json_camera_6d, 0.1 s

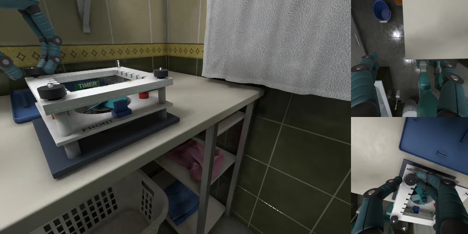R -253 -87 277, 0 89 45, 40 -41 82, 29, tips 0 -24 146, 12 23 147, -12 22 147. L -394 11 -41, 0 90 44, 76 -29 58, 126, tips 0 75 145, 12 -74 147, -12 -74 147. Base. Head -40 26. Camera 896, 0 -90 -44
{"right": {"position": [-0.253, -0.087, 0.277], "rotation": [-0.919, -0.177, 0.353, 0.395, -0.412, 0.821], "gripper": 0.029, "thumb": [0.000, -0.024, 0.146], "index": [0.012, 0.023, 0.147], "middle": [-0.012, 0.022, 0.147]}, "left": {"position": [-0.394, 0.011, -0.041], "rotation": [-0.645, -0.333, 0.688, 0.764, -0.285, 0.579], "gripper": 0.126, "thumb": [0.000, 0.075, 0.145], "index": [0.012, -0.074, 0.147], "middle": [-0.012, -0.074, 0.147]}, "base": [0.000, 0.000, 0.000], "head": [-0.700, 0.451]}

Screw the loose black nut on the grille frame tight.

{"right": {"position": [-0.252, -0.087, 0.277], "rotation": [-0.994, 0.043, -0.100, -0.108, -0.445, 0.889], "gripper": 0.029, "thumb": [0.000, -0.024, 0.146], "index": [0.012, 0.023, 0.147], "middle": [-0.012, 0.022, 0.147]}, "left": {"position": [-0.394, 0.011, -0.041], "rotation": [-0.645, -0.333, 0.688, 0.764, -0.285, 0.579], "gripper": 0.126, "thumb": [0.000, 0.075, 0.145], "index": [0.012, -0.074, 0.147], "middle": [-0.012, -0.074, 0.147]}, "base": [0.000, 0.000, 0.000], "head": [-0.700, 0.451]}
